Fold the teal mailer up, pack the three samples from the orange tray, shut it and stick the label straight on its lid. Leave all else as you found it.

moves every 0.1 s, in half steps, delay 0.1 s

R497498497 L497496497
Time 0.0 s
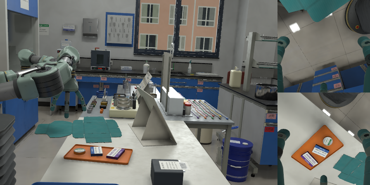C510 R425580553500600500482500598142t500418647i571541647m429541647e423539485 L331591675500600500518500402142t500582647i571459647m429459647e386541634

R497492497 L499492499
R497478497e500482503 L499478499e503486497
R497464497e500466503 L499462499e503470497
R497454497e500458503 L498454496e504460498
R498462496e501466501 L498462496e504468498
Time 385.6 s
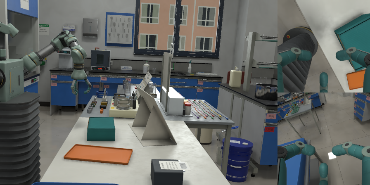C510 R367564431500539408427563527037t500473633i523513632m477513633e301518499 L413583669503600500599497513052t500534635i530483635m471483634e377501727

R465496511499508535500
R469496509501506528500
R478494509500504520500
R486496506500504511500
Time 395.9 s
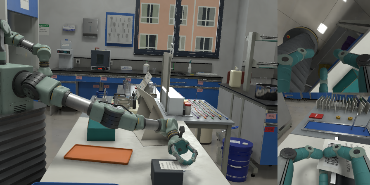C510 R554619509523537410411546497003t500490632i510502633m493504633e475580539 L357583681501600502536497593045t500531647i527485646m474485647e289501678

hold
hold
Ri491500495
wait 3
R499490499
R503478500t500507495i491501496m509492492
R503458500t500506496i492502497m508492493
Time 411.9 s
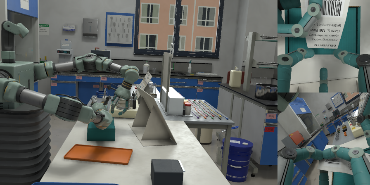C510 R443592642471490595543588522000t500491631i507501632m494504633e431572528 L470601647463593495443481580045t500531647i527485646m474484647e427534676

hold
R499508499 L493508499
R501520499 L490518499
R501530499 L489526497
R501530499500498500500 L489526497
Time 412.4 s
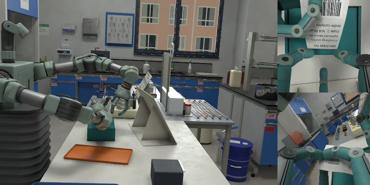C510 R443594642471490595543588523000t500491631i507501632m494504633e431573528 L470602646463593495443481580045t500531647i527485646m474484647e427535676

R500528500 L489526497
R500524500 L487524499
R499520499 L489522497
R499516499 L489520497
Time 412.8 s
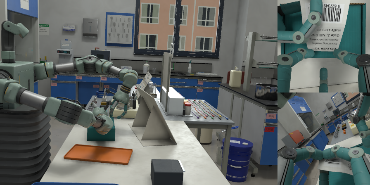C510 R444599642470489595542588523000t500491631i507501632m494504633e430576530 L469607646463593495443481580045t500531647i527485646m474484647e427537678

R499514499 L490518499
R497512500 L490516499
L490514499
R496502499 L490514499
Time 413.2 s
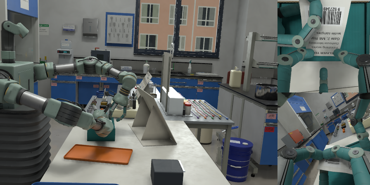C510 R444603642470490595542588523000t500491631i507501632m494504633e430578531 L468611646463593495443481580045t500531647i527485646m474484647e427539679

hold
hold
hold
L497502500
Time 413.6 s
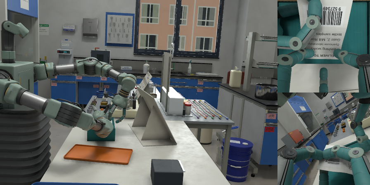C510 R444603642470490595542588523000t500491631i507501632m494504633e430579531 L467613646463593495443481580045t500531647i527485646m474484647e427540680

L499508499
L499510499
L499512499
L497510500
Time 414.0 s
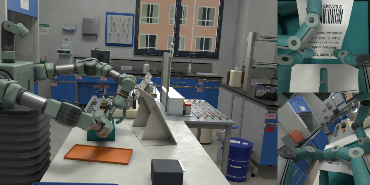C510 R444603642470490595542588523000t500491631i507501632m494504633e430579531 L467615646463593495443481580045t500531647i527485646m474484647e427541680

L497510500
L497506500
R497496500
Rt500504498i493499496m507493494 Lt500499500
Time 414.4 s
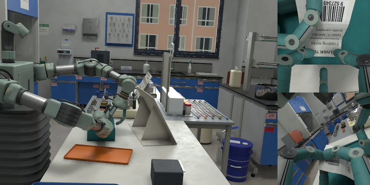C510 R444603642470490595542588523000t500492631i507502632m494504633e430579531 L467616646463593495443481580046t500532647i527485646m474484647e428542679

Rt500505497i492498494m508492493 Li500499501
Rm509492492
Li499498501
L497508500
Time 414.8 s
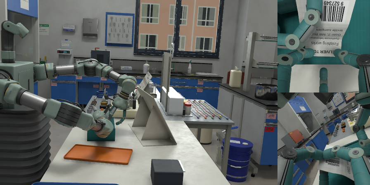C510 R444603642470490595542588523000t500492631i507502632m494504633e430579531 L467616646463593495443481580046t500531647i528486646m474484647e428543679

L496510502
L496512502i499497501
L496514502t500498500i498497501
hold
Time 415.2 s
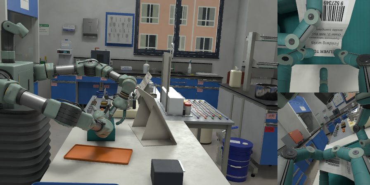C510 R444603642470490595542588523000t500492631i507502632m494504633e430579531 L467616646462593495443481580046t500532647i528486646m474484647e428543679

Li498496501
hold
Rm508491492
Rt500505497
Li497495501
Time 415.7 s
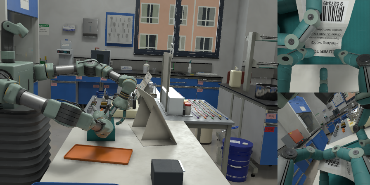C510 R444603642470490595542588523000t500492631i507502632m494504633e430579531 L467616646462592495443481580046t500531647i528486647m474484647e428543679

hold
Lt500497500
Ri492497494
R497498500 Li497494500
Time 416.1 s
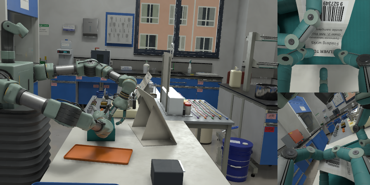C510 R444603642470490595542588523000t500492631i507502632m494504633e430579531 L467616646462592495443481580046t500531647i528486647m474484647e428543679

hold
hold
R497496500
Li496495501
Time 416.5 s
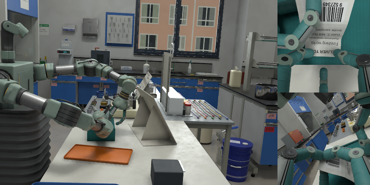C510 R444604642470490595542588523000t500492631i507502632m494504633e430579531 L467616646462592495443481580045t500531647i527485646m474484647e428543679

Rt500503498i494498496m506494495
Rt500501499i499499499m502498499
Rt500499500i501501500m499500500
Rt500497500i502501500m498501500
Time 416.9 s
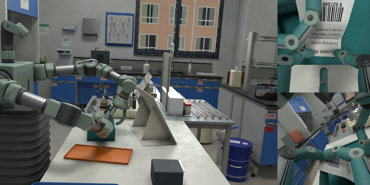C510 R444604642470490595542588523000t500492631i507502632m494506633e430579531 L467616646462592495443481580045t500531647i527485646m474484647e428543679

Ri502502500m496500500
Ri502501500 L497512500t500498499
L497512500
Rm498498500 L497514500
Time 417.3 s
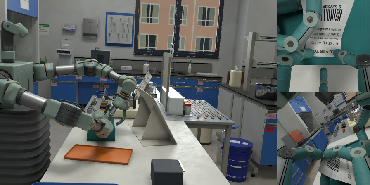C510 R444603642470490595542588523006t500489631i509504632m492508633e430579531 L467616646462592494443482580045t500531647i527485647m474484647e428543679

Rt500496500i504503500m493500499
R494494500t500495501i504504500m493500499
R490492499t500494501i505504500m492501499 Li496494501
R487490499t500496501i504503500m493500499
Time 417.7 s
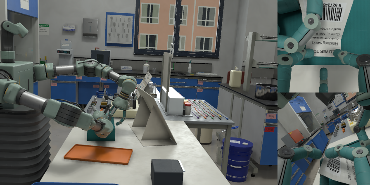C510 R444603642470490595542588523013t500486631i512506632m487509633e430579531 L467616646462592494443482580045t500531646i527485646m474484647e428543679

R483490498
R473492496t500498500
R465496494i501501500m501500500
R457496492m503501501
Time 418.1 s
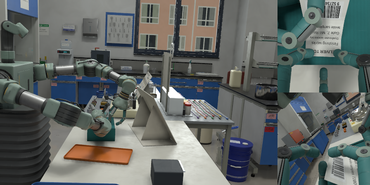C510 R440602642470490595542588523022t500482632i516509632m480509632e429578528 L467616646462592494443482580045t500531646i527485646m474484647e428543679

R453494491
R450486485 Lt500499500
R454482484
R469484486
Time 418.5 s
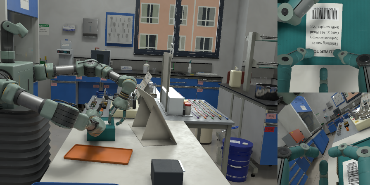C510 R434601640470490595542588523022t500481632i516509632m483510633e428578524 L467616646462592494443482580045t500531646i527485646m474484647e428543679

Li496493501
hold
hold
L497516500
L497514500t500499501i495493501
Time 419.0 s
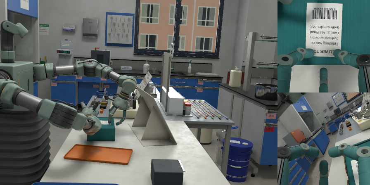C510 R430599639470490595542588523022t500481632i517509632m483510633e428578521 L467616646462592494443482580045t500531646i527485646m474484647e428543679

R501500501
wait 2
Li495492501
Lt500499500
hold
Rt500501501i499500501m501499500
R504500501490506504500t500501499i498499499m503498498 L496510502
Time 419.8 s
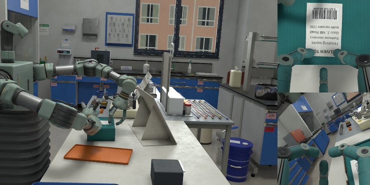C510 R430600639470490595542588523022t500481632i517509632m483510633e428578521 L467616646462592494443482580045t500531647i527485647m474484647e428543678

R511500503478516512500t500500501i500500501m501499500 L496504502501500499500
R517498502466526518500t500501499i498499499m502499499 L497498500500500500500
R517498502462530522500t500500501i500500501m500500501 L497494500t500500499
R517498502461530523500t500501500i499499500m501499500 L497474500i496492500
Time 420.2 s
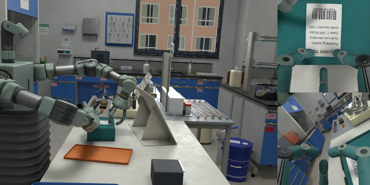C510 R433600639480501598537592507019t500482632i515509632m485509632e428574519 L467616646462592494444482581044t500530647i526483647m474484647e428543679

R517500502461530523500t500503499i496498498m504498498 L496450502t500501500
R517498505459530522500t500504500i497498500m503498500 L492436520i501501499m499500500
R516498504459530522500t500502499i497499499m503499499 L487438546t500502500i504506499
R519498507455532524500t500500501i500500501m499500501 L480450575i505506499m498499500
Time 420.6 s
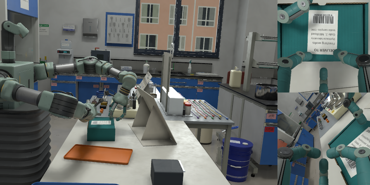C510 R437601640496522597523595479013t500485632i513507632m488507632e429566517 L467609647462592494443482580046t500531647i523478647m473484647e427539680

R523500508452534526500i499500500m501500500 L478460598i504504500
R526500511450536529500t500502499i497498498m503498498e518396556 L477466611t500501500i503501500
R529504511450538529500t500504501i496498501m504498501e516382576 L475466615501500499500t500502500i503500500m498499500
R530504509452536526500t500505500e509376589 L475466615
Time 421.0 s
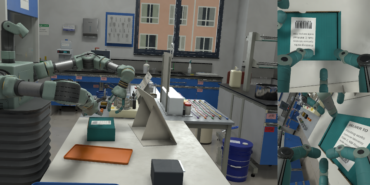C510 R442603641510553584498585447008t500487632i510506631m490506631e432549525 L463601667463593494443482580049t500533646i528483647m472484647e420532694

R528504508454534525500t500504501i497498502m503498502 L474466614i501500500e467486557
R528506508457532522500t500505500i496497500m504498500 L481474587e477500541
R528508508461530521500t500505500i495497500m505497500 L488484547e490506519
R531510508465528519500t500505500 Le503508500
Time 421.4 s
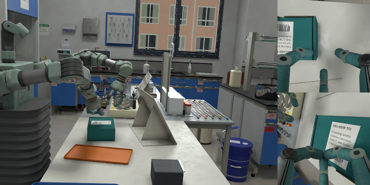C510 R448605643516574565475567430000t500492633i507504634m493504633e431530542 L460597683463593494443482580052t500534646i529483647m470483647e414530704

R530510506466524518500t500502498i496498497m504498497
R531512508469522518500t500504497i495497496m505497496
R531514511471522516500i494497496
R538518512469524518500t500504498
